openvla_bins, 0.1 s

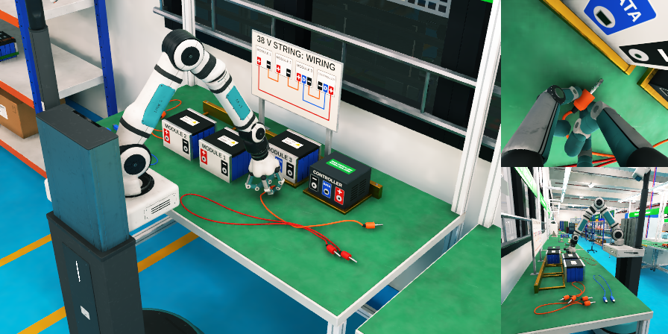R 74 75 2406, 27 76 58, 46 43 -78, 14, tips 0 -20 150, -20 7 93, 7 10 141, -7 11 143, -26 -8 108. Base. Camera 1394, 1 -84 -54

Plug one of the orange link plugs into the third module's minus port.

128 128 128 128 128 128 0 128 128 128 128 128 128 128 128 128 128 128 128 128 128 128 128 128 128
